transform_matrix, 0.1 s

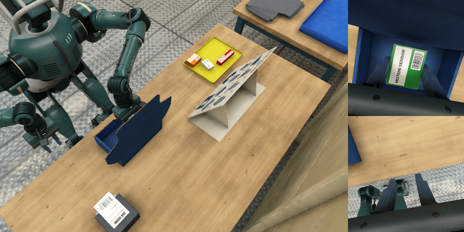R 373 -273 921, 15 0 -99, 0 -100 0, 35. L 534 9 920, 26 -1 -97, 0 -100 1, 55. Base. Camera 997 -319 1873, -32 41 -85, 76 65 3
right matrix: 0.989 -0.004 0.146 0.373 -0.004 -1.000 0.000 -0.273 0.146 -0.001 -0.989 0.921; gripper: 0.035
left matrix: 0.967 -0.003 0.256 0.534 -0.002 -1.000 -0.006 0.009 0.256 0.005 -0.967 0.920; gripper: 0.055
base: 0.000 0.000 0.000

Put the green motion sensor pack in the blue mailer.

right matrix: 0.989 -0.004 0.146 0.373 -0.004 -1.000 0.001 -0.272 0.146 -0.001 -0.989 0.921
left matrix: 0.966 0.002 0.260 0.536 0.004 -1.000 -0.008 -0.003 0.260 0.009 -0.966 0.906; gripper: 0.050
